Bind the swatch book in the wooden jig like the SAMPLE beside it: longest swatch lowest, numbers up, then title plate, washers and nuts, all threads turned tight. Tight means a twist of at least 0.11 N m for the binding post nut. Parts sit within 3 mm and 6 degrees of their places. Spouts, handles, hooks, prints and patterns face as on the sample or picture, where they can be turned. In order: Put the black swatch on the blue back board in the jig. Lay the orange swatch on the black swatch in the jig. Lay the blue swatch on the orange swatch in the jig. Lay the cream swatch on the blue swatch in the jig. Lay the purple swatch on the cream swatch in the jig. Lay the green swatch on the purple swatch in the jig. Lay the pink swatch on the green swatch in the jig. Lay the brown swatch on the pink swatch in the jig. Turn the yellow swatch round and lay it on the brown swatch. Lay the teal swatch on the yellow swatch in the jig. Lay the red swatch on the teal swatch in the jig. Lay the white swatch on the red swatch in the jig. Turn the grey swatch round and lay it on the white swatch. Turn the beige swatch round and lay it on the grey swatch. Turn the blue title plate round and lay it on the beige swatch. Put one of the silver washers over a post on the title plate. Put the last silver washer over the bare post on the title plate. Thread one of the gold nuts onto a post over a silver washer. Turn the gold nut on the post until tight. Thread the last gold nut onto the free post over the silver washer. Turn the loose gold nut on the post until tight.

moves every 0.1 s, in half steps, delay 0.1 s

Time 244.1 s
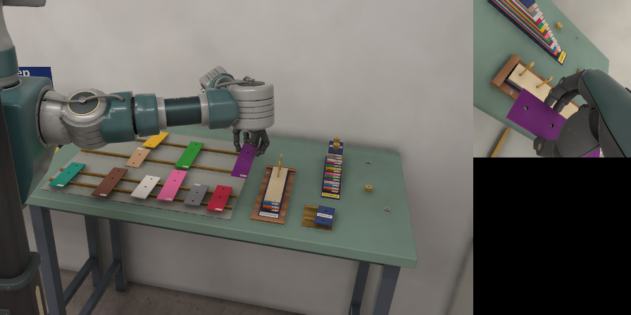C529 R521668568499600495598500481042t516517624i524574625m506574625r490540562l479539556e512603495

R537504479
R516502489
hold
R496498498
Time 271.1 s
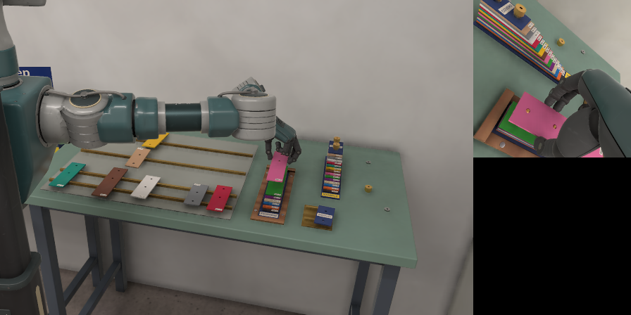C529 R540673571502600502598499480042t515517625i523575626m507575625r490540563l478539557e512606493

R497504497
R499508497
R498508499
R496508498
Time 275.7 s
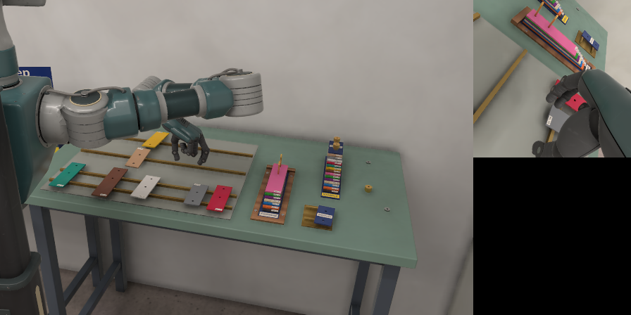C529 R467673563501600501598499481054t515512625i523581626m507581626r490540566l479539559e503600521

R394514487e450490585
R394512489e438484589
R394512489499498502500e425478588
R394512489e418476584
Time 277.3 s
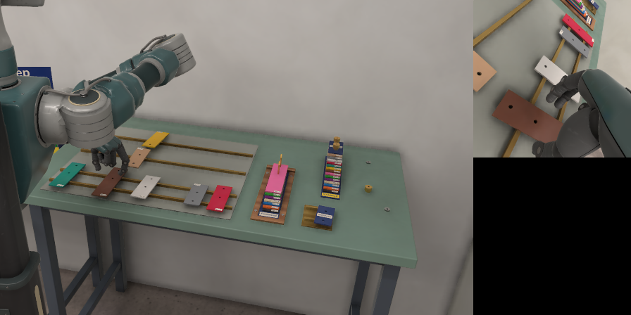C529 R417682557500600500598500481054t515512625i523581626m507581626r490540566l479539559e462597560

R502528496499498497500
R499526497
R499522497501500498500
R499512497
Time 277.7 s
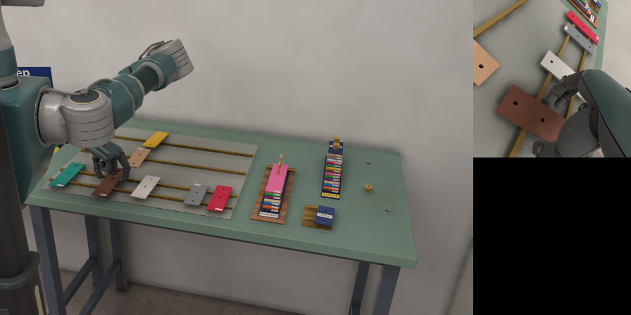C529 R418687557502600499598498482054t515512625i523581626m507581626r490540566l479539559e461601561

hold
hold
Rt500504500i500495500m500495500
hold
Rt500504500i500495500m500495500
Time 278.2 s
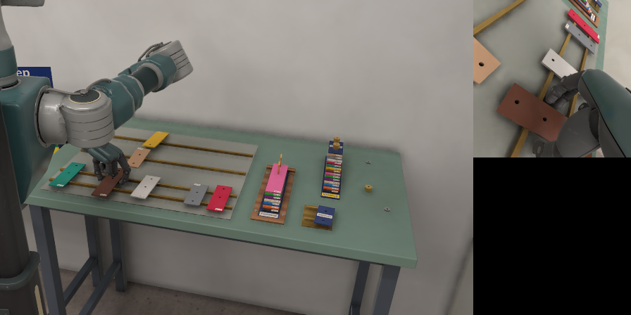C529 R418688557502600499598498482048t515514625i523578626m507578626r490540566l479539559e461601561

Rt500505500i500494500m500494500
Ri500494500m500494500
Rt500500499i500494500m500498500
Rt500503499i500499499m500499499
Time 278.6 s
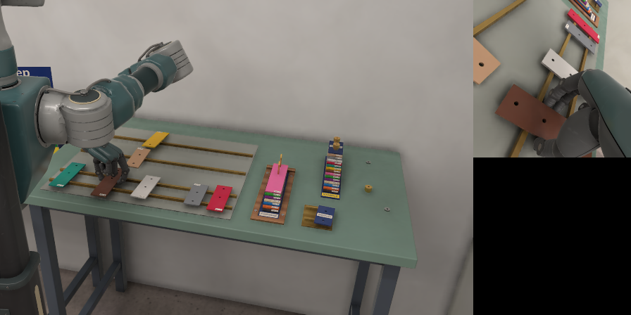C529 R418688557502600499598498482042t515515625i524573626m507573626r490540566l479539559e461601561

Rr500500499l500500499
Rr500500498l500500498
hold
hold
R499484497
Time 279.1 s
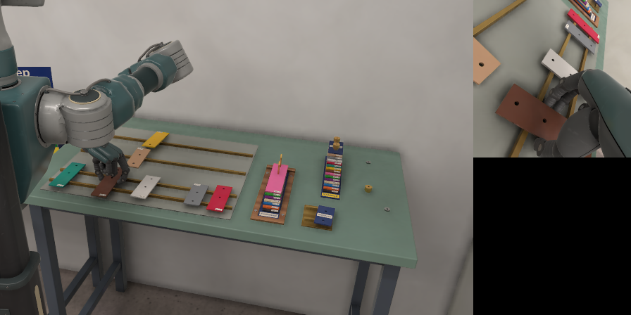C529 R418688557502600499598498482043t515516624i524574625m507574625r490540564l479539558e461601561

R501466498
R513444499
R532432501
R562444503
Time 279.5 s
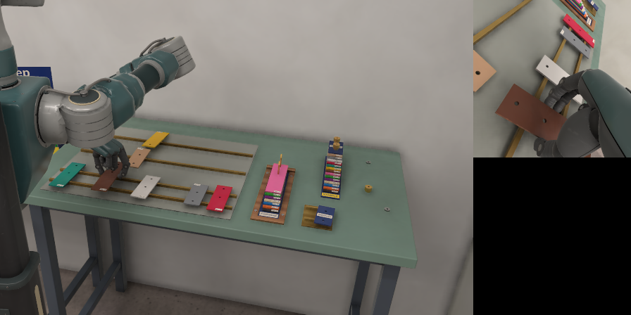C529 R420679557502600500598498482043t515516624i524574625m507574625r490540564l479539557e466594557

R588468503e584470441
R598484505e588480431
R600488506500500500500e588492422
R600490506e583500418
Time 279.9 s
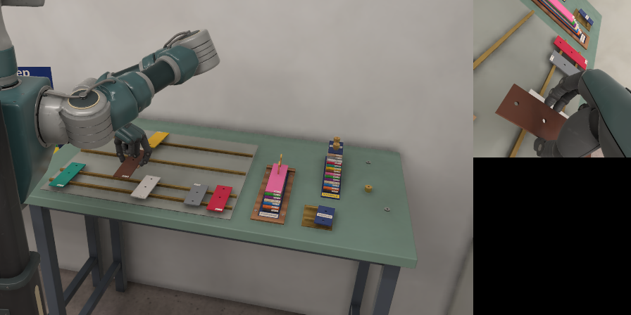C529 R442672559501600499598499482042t515516624i524574625m507574625r490540564l479539557e486589543

R600490506e573502416
R600490506500502500500
R600490506
R600490506
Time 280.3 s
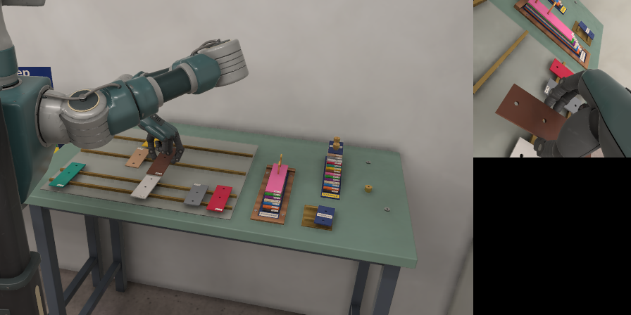C529 R462670561500600499598499481042t515516624i524574625m507574625r490540564l479539557e501591523

R600490506
R600490506
R600490506
R602490507498500499500e525540426
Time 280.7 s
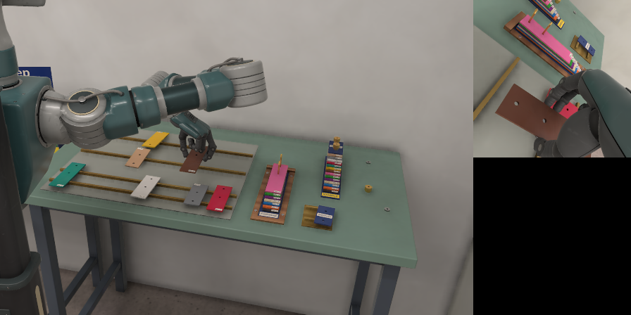C529 R484668563501600499598499481042t515516624i524574625m507574625r490540564l479539557e509597505

R602492507t501504500r500501499l500500499e519542436
R602494505
R600494506
R595498508
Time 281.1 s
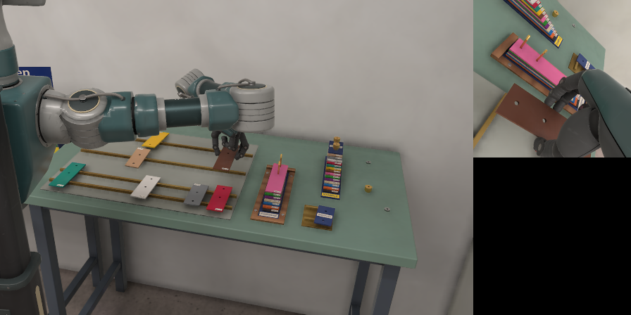C529 R507667564500600497598499481042t515517625i524574625m507574625r490541563l478539557e512604493

R586504507
R565506506
R541506505
R519502502
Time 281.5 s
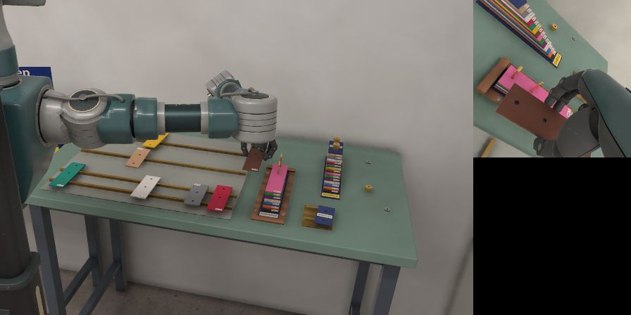C529 R524668566501600498598499481042t515517625i524574625m507574625r490541563l478539557e512605490

hold
hold
hold
hold
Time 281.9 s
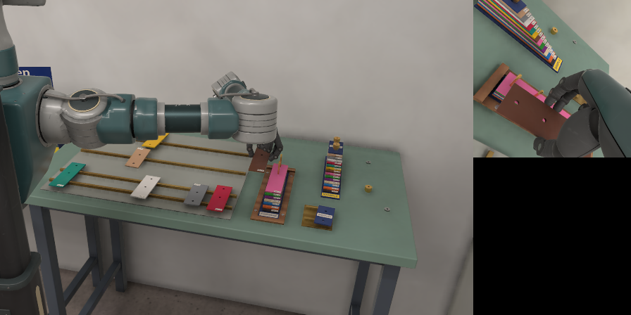C529 R526668566501600498598498481042t515517625i524574625m507574625r490541563l478539557e512606490

hold
R496498500
hold
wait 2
R512498498
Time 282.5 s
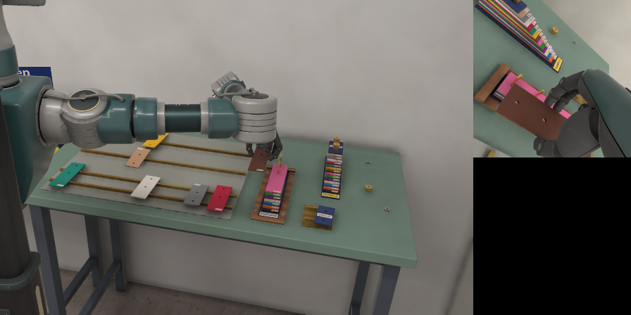C529 R525668566501600498598498481042t515517625i524574625m507574625r490541563l478539557e512605490

R524500500
R538502499
R545502497
R545502497
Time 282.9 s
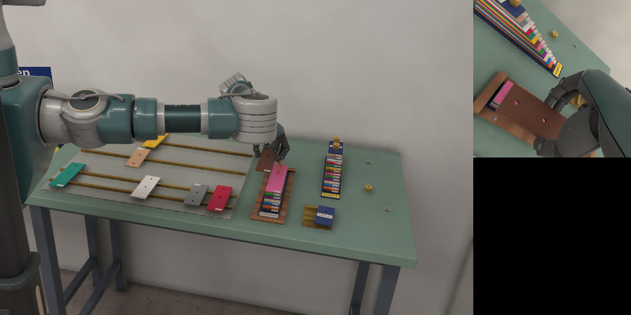C529 R533669567501600498598499481042t515517625i524574625m507574625r490541563l478539557e512606490

R536504498
R522508499
R510512498
R501510498
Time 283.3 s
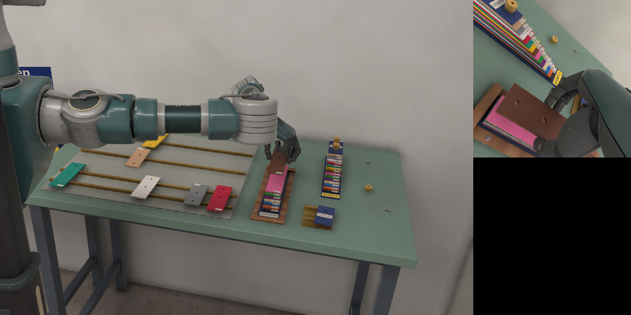C529 R539671567501600498598499481042t515517625i524574625m507574625r490541563l478539557e512606490

R496506498
R496502498
hold
hold
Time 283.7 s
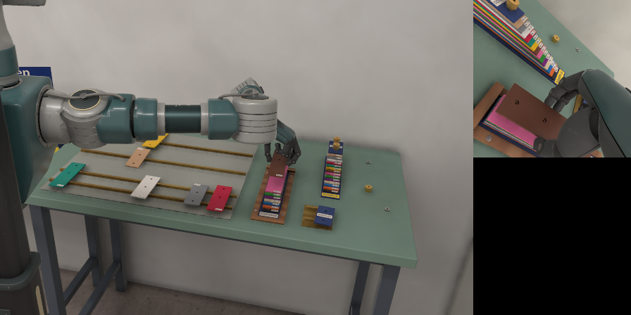C529 R539672567501600498598498481042t515517625i524574625m507574625r490541563l478539557e512606490

hold
R499498497500498500500
R499500497
R496502498
R496504498
Rt499503499i500498500
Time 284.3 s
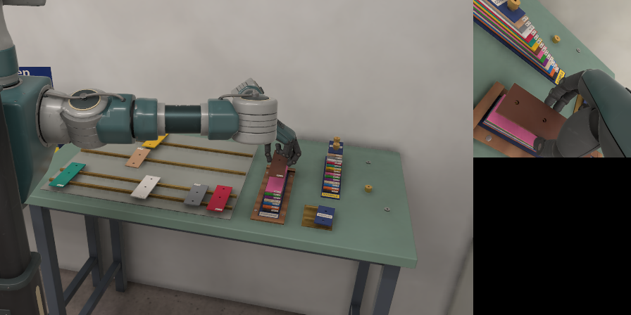C529 R539673567501600498598498482042t515517625i524574625m507574625r490541563l478539557e512606490

R499500497
hold
hold
hold
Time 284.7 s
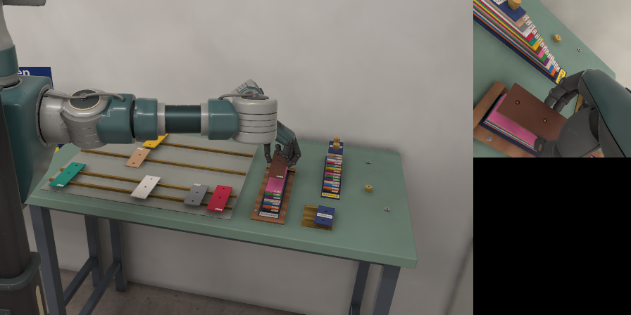C529 R539673567501600498598498482042t515517624i524574625m507574625r490541563l478539557e512606490

hold
R499498497502502501500
hold
hold
hold
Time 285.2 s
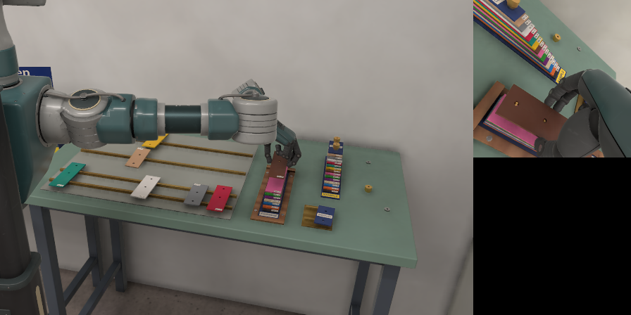C529 R539673567501600498598499481042t514516624i524574625m507574625r490541563l478539557e512606490

R496498498
Rt501503500
R496502498498502499500
R499506497500504500500
R498506499500504500500
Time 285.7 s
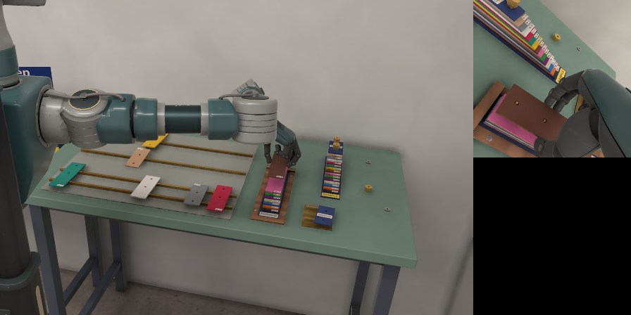C529 R539674567501600498598499480042t515516624i524574625m507574625r490541563l478539557e512606490

R497504497
R496504498
hold
R499502497
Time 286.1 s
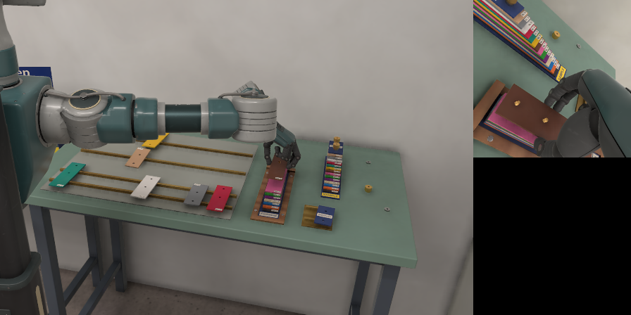C529 R539675567501600498598499479042t515516624i524574625m507574625r490541563l478539557e512606491

R499502497
R499502497
R496502498
R496502498
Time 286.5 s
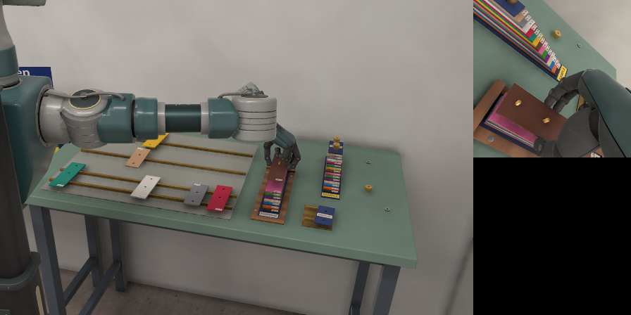C529 R539676567501600498598499479042t515516624i524574625m507574625r490541563l478539557e512606491

R498502499
hold
hold
hold
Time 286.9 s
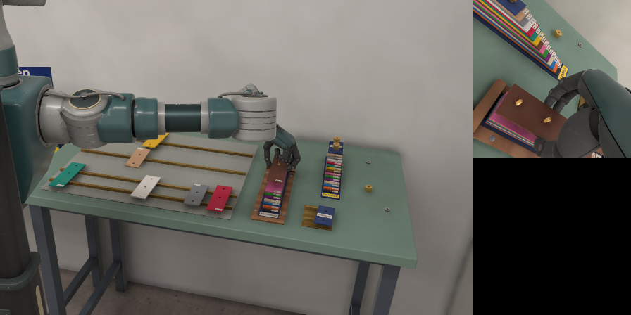C529 R539676567501600498598499479042t515516624i524574625m507574625r490541563l478539557e512606492

R499500497501498498500
hold
R498504495500498500500
R497508497
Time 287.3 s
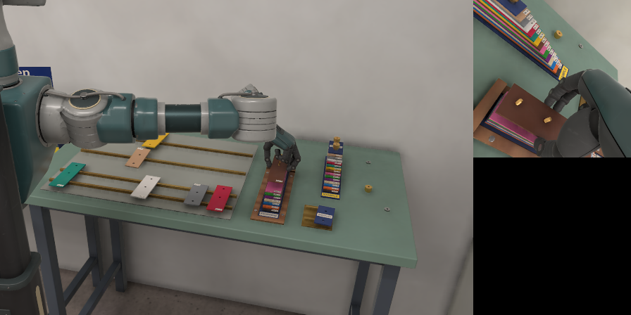C529 R539677566501600498598499480042t515516624i524574625m507574625r490541563l478539557e512606491

R499514497
R498516499
R498518499
R499516497
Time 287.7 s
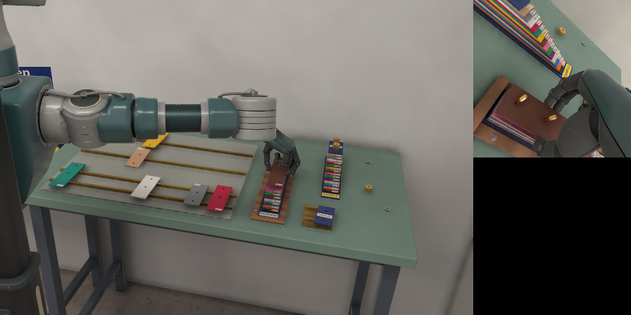C529 R539681567501600498598499480042t515516624i524574625m507574625r490541563l478539557e512606492

R499512497
R496510498t500502500
Rt500501500i500499500m500499500
Rt500499500i500501500m500501500
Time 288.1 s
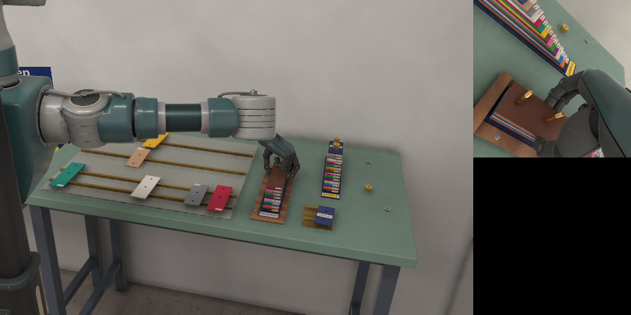C529 R539683567501600498598499480044t515515624i524574625m507575625r490541563l478539557e512606493

Ri500502500m500502500
Rt500498500i500502500m500503500
Rt500497500i500503500m500503500
Rt500496500i500506500m500505500r500500501l500500501
R499498497t500498500i500505500r500500502l500500502
hold
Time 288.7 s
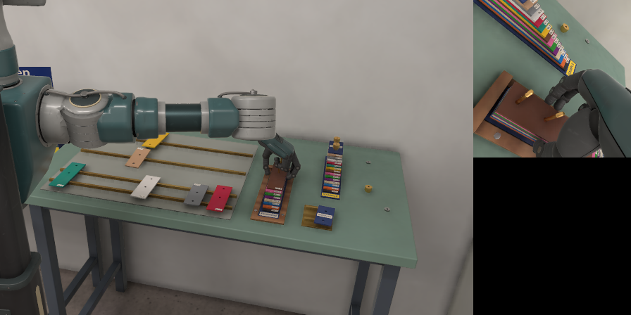C529 R539683567501600498598499480053t515512624i524580625m507580625r490541564l478539558e512606493

Rr500500502
Rl501500501
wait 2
R498480499
R496460498
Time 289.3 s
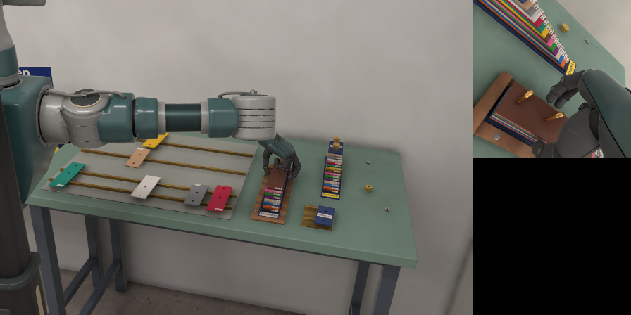C529 R539683566501600498598499480054t515512624i524581625m507581625r490541566l479539559e512606493

R494432498
R491416501500504500500
R468432514501526498500
R442460527499552497500
